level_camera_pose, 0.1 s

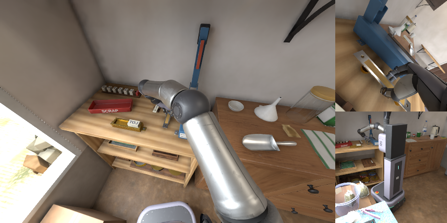R 9 457 429, 6 100 7, 97 -4 -25, 22, tips 13 22 104, 20 56 106, 5 56 106, -9 36 47. Base. Head -7 46. Camera 1283, 0 72 70, 100 0 0
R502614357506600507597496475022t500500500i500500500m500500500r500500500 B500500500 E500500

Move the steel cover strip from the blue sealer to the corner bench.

R502615357505600507597497475007t501510497i499494498m500496499
